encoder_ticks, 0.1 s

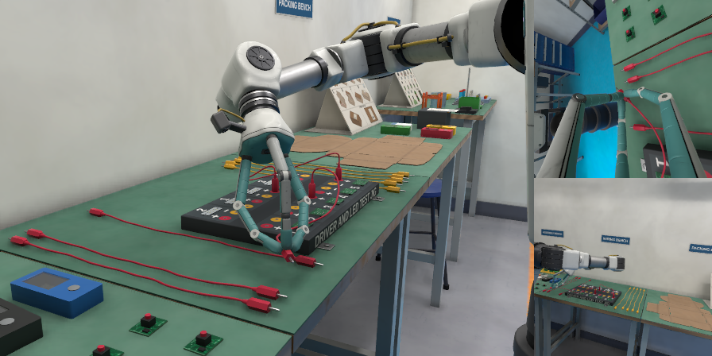R joints 92 43 -101 111 -57 62 -77, 344 42 855, -45 52 -73, 47 -56 -68, 2, tips 0 -4 197, 9 2 198, -9 2 198. Torso joints 252. Base. Camera 96 605 1102, 43 -87 -25, -90 -44 1
3092,2541,904,3311,1404,2755,1175,2,0,-4,197,9,2,198,-9,2,198,252,0,0,2048

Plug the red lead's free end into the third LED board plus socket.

3200,2551,903,3360,1384,2801,1263,0,0,0,196,-4,-2,194,3,-2,194,253,0,0,2048
